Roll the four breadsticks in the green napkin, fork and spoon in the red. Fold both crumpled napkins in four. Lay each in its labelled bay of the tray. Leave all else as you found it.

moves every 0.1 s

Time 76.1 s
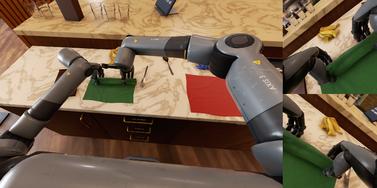C555 R476622361492599488507513599042t517518624i526576625m506576624r485576621e557545311 L437624361506599487493488401042t517483624i526424625m506424624r485424621e396597264 E505556

R499500495507500500500 L500500495507500500500
R500501496506500500500 L500500496506500499500
R500501497505500500500 L500500497505500499500
R500500498504500499500 L500500498504500500500
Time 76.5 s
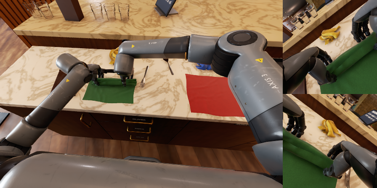C555 R476623360492600496507504600042t517518624i526576625m506576624r485576621e558543311 L437624360507600496493496400042t517483624i526424625m506424624r485424621e395598259 E505556

R500500498
hold
R500500500
hold
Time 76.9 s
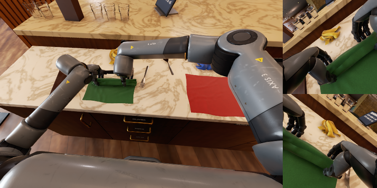C555 R476623360493600497507503600042t517518624i526576625m506576624r485576621e558542311 L437625360507600497493497400042t517483624i526424625m506424624r485424621e395598257 E505556

hold
hold
hold
hold
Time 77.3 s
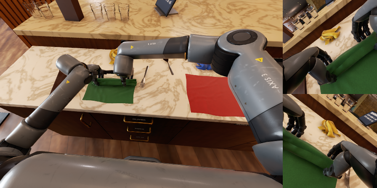C555 R476623360493600497507503600042t517518624i526576625m506576624r485576621e558542311 L437625360507600497493497400042t517483624i526424625m506424624r485424621e395598258 E505556

hold
hold
hold
hold
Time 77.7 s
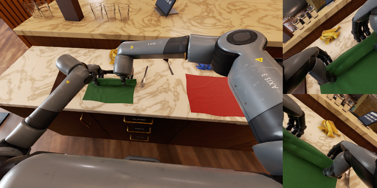C555 R476623360493600497507503600042t517518624i526576625m506576624r485576621e558542311 L437624360507600497493497400042t517483624i526424625m506424624r485424621e395598258 E505556

hold
R500500499501500500500t500505500i500496500m500497500r500495500 L500500499501500500500t500496500i500504500m500504500r500504500
R500501498502500500500t500506500i500495500m500496500r501494500 L500501498502500500500t500495500i499505500m500505500r500505500
R500501496504500500500i500495500m500496500r501494500 L500501496503500499500t500495500i499506500m500505500r500505500
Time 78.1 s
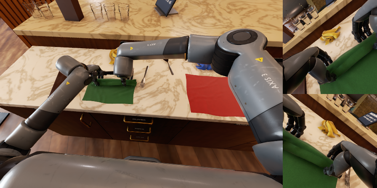C555 R476623359493600499507501600034t517522624i526572625m506573624r485571621e557542311 L437625359507600499493499400034t517479624i526428625m506428624r485428621e395599256 E505556

R500501495505500500500t500504500i500495500m500496500r500496500 L500501495504500499500t500496500i500505500m500505500r500505500
R500501495505500500500t500500499i500499500m500501500r500496500 L500501495505500500500t500501500i500501500m500500501r500504500
R500502495505500500500t500505499i500498500m500499500r500496500 L499502495506500500500t500496499i500503499m500501499r501506500
R500502496505500499500t500507499i500496499m500498500 L499503496505500500500t500493499i500505499m500502499
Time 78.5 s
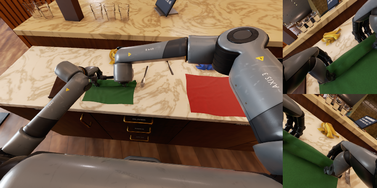C555 R476623358493600506507494600031t517524623i526570625m506572624r486568622e557541312 L437625358507600506493506400031t517478623i526430625m506430625r486433621e395600251 E505556

R499502497505500499500 L500502497505500500500r500504500
R499503498 L500503498504500499500
R500504498502500500500t500504499m500498500r500498499 L499504499502500499500t500496499m500502500
Ri500498500m500498500 Lr500501500
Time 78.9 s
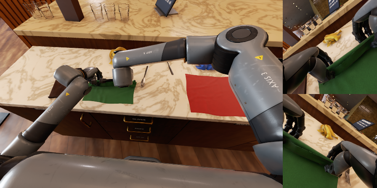C555 R475623357493599513507488599023t517530623i525567624m506571624r486566621e556540312 L437625357508599512493513401023t517472623i525434624m506431624r486436621e395601247 E505556

Lt501497500i500502500m500502500r500501500
Rm500498500r500499500 L500503500i500502500
Lt500499500m500502500r500501500
Rt500500501r500499500 Lr500502500
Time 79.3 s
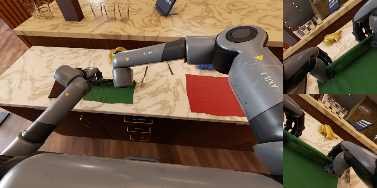C555 R476623357493599513507487599020t517531622i525566624m506570624r486564621e556540312 L437625357508599512493513401020t517470623i525435624m506432624r486438621e395601247 E505556

Rt500499501 Lt500501500
Rt500498501i500500501r500499500 Lt500502501i500501500
Rr500499500 Lt500502501
Rr500499500
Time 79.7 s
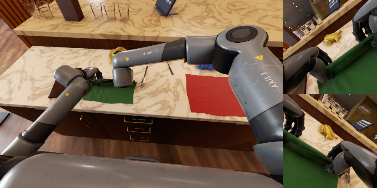C555 R476623357493599513507487599022t517530623i525566625m506570625r486563621e556540312 L437625357508599512493513401022t517472623i525435624m506432624r486439621e395601247 E505556

Rm500498500r500498500 Lr500501500
hold
hold
hold
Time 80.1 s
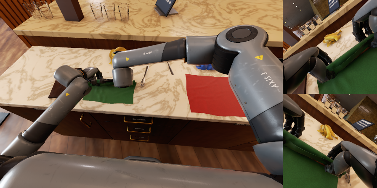C555 R476623357493599513507487599022t517529623i525566625m506569625r486562621e556540312 L437625357508599512493513401022t517473623i525435624m506432624r486440621e395601247 E505556

hold
hold
hold
Rm500499500
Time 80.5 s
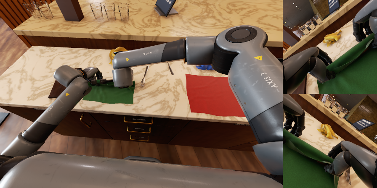C555 R476624357493599513507488599022t517529623i525567625m506568625r486561621e556541312 L437625357508599512493513401022t517473623i525436624m506433624r486440621e395601247 E505556

hold
hold
hold
hold
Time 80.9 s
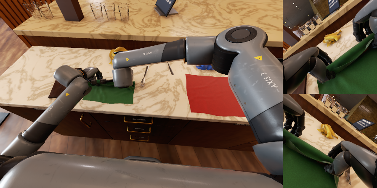C555 R476624357493599512507488599022t517529623i525566625m506568625r486561621e556541312 L437625357508599512493513401022t517473623i525436624m506433624r486440621e395601247 E505556

hold
hold
hold
Lt500501500
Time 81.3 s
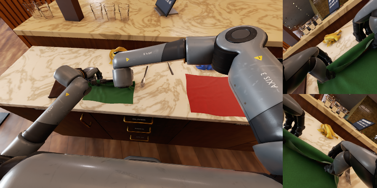C555 R476624357493599512507488599022t517529623i525566625m506568625r486561621e556541312 L437625357508599512493513401022t517473623i525436624m506433624r486440621e395601247 E505556

hold
hold
hold
Li500499500
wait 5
R500500500501500500500 L500502499501500500500
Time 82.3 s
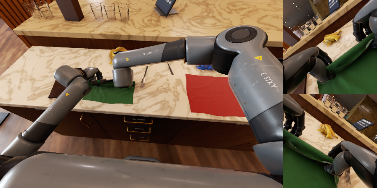C555 R476624357493599512507488599022t517529623i525566625m506568625r486561621e556541312 L437625357508599512493513401023t517474623i525436624m506433624r486440621e395601247 E505556

R500500499503500499500 L500502499503500500500
R500500498506500499500 L499501498505500500500
R499499497508500500500 L499500497507500499500
R499498496509500500500 L500499496508500499500
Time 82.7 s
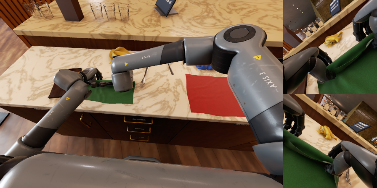C555 R476624357494598519507482598022t517529623i525566625m506568625r486561621e555540311 L437625356508598518493518402023t517474623i525435624m506433624r486440621e396602242 E505556

R499498496509500499500i500499500r500499500 L501499496509500500500t500499500
R500499496509500499500 L500500497510500500500
R500499496510500499500 L500500497510500499500
R499499496510500499500m500499500 L500499496509500499500
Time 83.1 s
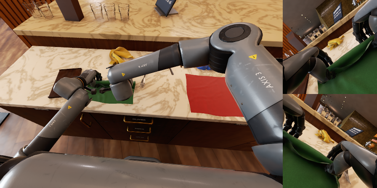C555 R476623355495595532506468595021t517529623i525566625m506567625r486561621e552539311 L437624355509595531494532405022t517473623i525435624m506433624r486440621e400604234 E505556

R499500496509500499500 L500500496509500499500
R500500496509500499500e487497499 L500500497510500499500
R500501496510500499500e481493498 L500501497510500499500
R500500497510500500500e483496498 L500501496510500499500
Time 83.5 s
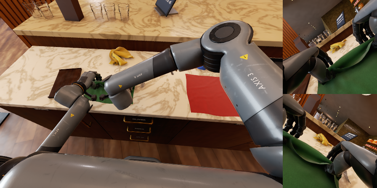C555 R475622354496588547506453588021t517529623i525565625m506566625r486560621e546538311 L437624354510588546494547412022t517473623i525435624m506434624r486440621e405607226 E505556

R500500496509500500500 L499501496510500500500
R500500496509500499500 L500501496509500500500
R500501497510500499500 L500501496509500499500
R499501497510500499500 L500501497510500499500
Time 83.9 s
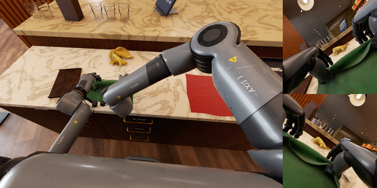C555 R475622353497582557505443582021t517529623i525565625m506566625r486560621e541539310 L437624353511582557494557418022t517473623i525435624m506434624r486440621e413610219 E505556

R500501496510500499500 L500501497510500499500
R500501496510500499500e483503496 L500502496509500499500
R500501496509500499500 L500502496509500499500
R499501497509500499500 L499502497509500499500
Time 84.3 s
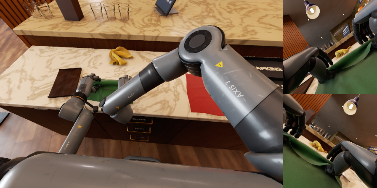C555 R475622352497571570504430571021t517529623i525565625m506566625r486560621e535540309 L437623352512571569495570429021t517472623i525435624m506434624r486440621e422612214 E505556

R500501498508501500500 L500501497508500499500
R500501498506500500500t500497500i500503500m500502500r499507500 L500501498506500500500
R500500498505500500500e490501497 L500501499504500500500t500503500i500497500m500498500r499493500
Rt500497500r499507500 L500501499t500504500
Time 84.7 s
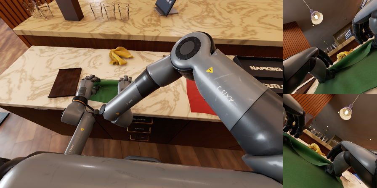C555 R475622351498565576504424565022t517528623i525567625m506567625r486564621e531543307 L437623351512565575496576435021t517471623i525435624m506434624r486440621e428612212 E505556

L500501499501500500500r499493500
L500501500t500505501
Rt500498501
Rt500497501 Lt499506501
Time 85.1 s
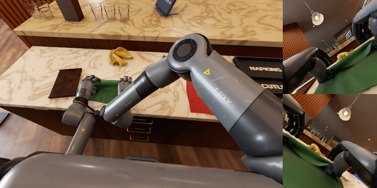C555 R475623351498563577505423563025t517527623i525568625m506568625r485569621e530543307 L437624351512563576496577437024t517473623i525432624m506432624r486432621e429613212 E505556

hold
Lt499506501
Rt500496501
Lt499507501
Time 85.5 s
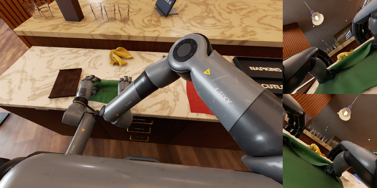C555 R475622351498563577505423563025t517527624i525568625m506568625r485569621e530543307 L437624351512563576496577437024t517473623i525432624m506432624r486432621e429613212 E505556

hold
Rt500495500
Lt500507501
Rt499495500 Lt500508502
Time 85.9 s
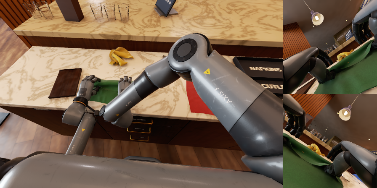C555 R475622351498563577505423563025t517527623i525568625m506568625r485569621e530543307 L437624351512563576496577437025t517473623i525432624m506432624r486432621e429613212 E505556

R499499498498500500500e498495499 L499500498498500500500e499500500
R499497496496500500500t499495501e498489499 L499499496496500500500e489497497
R499495493494500500500e500485499 L499498493493500500500t499508501e481493496
R499495491492500500500e503484500 L498497490491500500500e478490495
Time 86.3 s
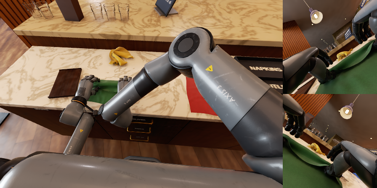C555 R475621349498568574505426568029t516523624i525568625m506568625r485569621e530539307 L437623349512568573496574432027t517476624i525432624m506432624r486432621e425611210 E505556

R499495490490500500500t500501500e507483501 L499495489490500501500
R500495491488500501500t501503500 L500495491489500501500t499504500
R501495496488500501500 L501494497489500501500t500501500
R501494501488500501500 L501493502488500501500t500495499
